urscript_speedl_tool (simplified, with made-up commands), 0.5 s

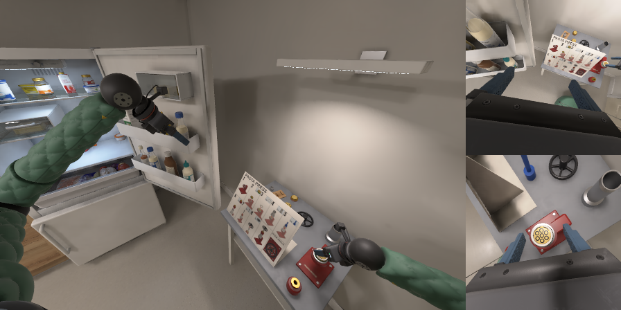R 402 712 346, -10 87 48, 97 -2 23, 76. L -206 247 520, 38 81 46, 70 8 -71, 110. Base. Camera 1685, 0 54 84, 100 0 0

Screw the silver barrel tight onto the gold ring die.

right: speedl(in_tool([0.077, 0.149, 0.020, 0.08, -0.35, -0.56]), a=5)
right: rq_move(80)
left: speedl(in_tool([0.001, -0.001, 0.002, 0.00, 0.00, 0.00]), a=5)
left: rq_move(0)
set_base([0.000, 0.000, 0.000])
